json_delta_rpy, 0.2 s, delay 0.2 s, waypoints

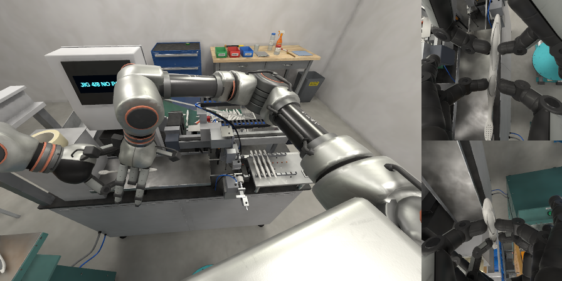R 409 83 1181, 12 30 -95, -93 37 0, 9, tips 0 -15 129, 23 83 142, 0 11 131, -23 83 142. L 426 123 1181, 10 -62 -78, -89 29 -35, 11, tips 0 17 129, 23 -78 146, 0 -12 130, -23 -84 143. Base. Head -20 46. Camera 126 -28 1542, 66 -24 -72, -34 -94 0

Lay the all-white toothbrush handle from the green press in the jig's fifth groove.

{"right": {"position": {"x": -0.1, "y": 0.0, "z": 0.0}, "grip": 0.00, "thumb": {"thumb_x": 0.0, "thumb_y": 2.1, "thumb_z": -1.1}, "index": {"index_x": 0.0, "index_y": 0.4, "index_z": -0.1}, "middle": {"middle_x": 0.0, "middle_y": -4.9, "middle_z": -2.3}, "ring": {"ring_x": 0.0, "ring_y": 0.5, "ring_z": -0.1}}, "left": {"position": {"x": -0.4, "y": 0.3, "z": -0.3}, "rotation": {"roll": -0.1, "pitch": 0.2, "yaw": -0.4}, "grip": 0.22, "thumb": {"thumb_x": 0.0, "thumb_y": 7.1, "thumb_z": 0.0}, "index": {"index_x": 0.0, "index_y": -17.3, "index_z": -9.9}, "middle": {"middle_x": 0.0, "middle_y": -10.0, "middle_z": 0.0}, "ring": {"ring_x": 0.0, "ring_y": -14.1, "ring_z": -10.4}}}
